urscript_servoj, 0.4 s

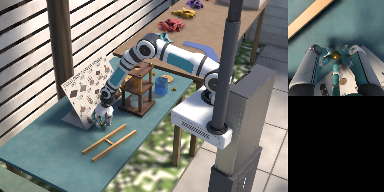R joints -16 70 80 3 16 14, 678 187 22, 23 8 -97, 97 -1 23, 38, tips 0 -27 147, 25 -9 146, 16 22 147, -16 22 146, -25 -8 147. Torso joints 846. Base. Camera -607 1284 1438, 53 -61 -59, -75 -66 0
servoj([-0.2864, 1.2210, 1.3904, 0.0497, 0.2849, 0.2382])
rq_move(194)
set_thumb([0.000, -0.027, 0.147])
set_index([0.025, -0.009, 0.146])
set_middle([0.016, 0.022, 0.147])
set_ring([-0.016, 0.022, 0.146])
set_little([-0.025, -0.008, 0.147])
set_torso([0.846])
set_base([0.000, 0.000, 0.0000])

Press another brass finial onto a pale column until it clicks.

servoj([-0.2894, 1.2282, 1.3851, 0.0479, 0.2824, 0.2428])
rq_move(195)
set_index([0.026, -0.009, 0.146])
set_middle([0.015, 0.021, 0.147])
set_base([0.000, 0.000, 0.0001])
